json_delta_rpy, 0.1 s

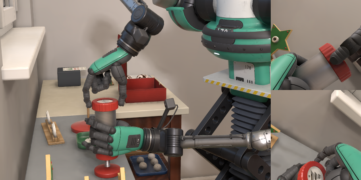R 487 -35 189, 0 -1 -100, 84 -54 0, 41, tips 9 10 124, 19 86 125, 6 45 63, -10 43 56, -22 42 51. L 512 -73 128, 52 -83 18, -83 -54 -10, 4, tips 22 -26 126, 24 -56 122, 6 -36 102, -9 -34 99, -28 -75 110. Camera 967 813 453, -54 -81 -24, -83 56 -1

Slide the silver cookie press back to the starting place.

{"right": {"grip": 0.53, "thumb": {"thumb_x": 3.3, "thumb_y": -9.2, "thumb_z": 0.0}, "index": {"index_x": -1.0, "index_y": 6.5, "index_z": 0.1}, "middle": {"middle_x": 0.0, "middle_y": -0.5, "middle_z": 4.7}, "ring": {"ring_x": 0.1, "ring_y": -0.3, "ring_z": 3.4}, "little": {"little_x": -0.4, "little_y": -2.0, "little_z": 4.0}}, "left": {"grip": 0.00}}
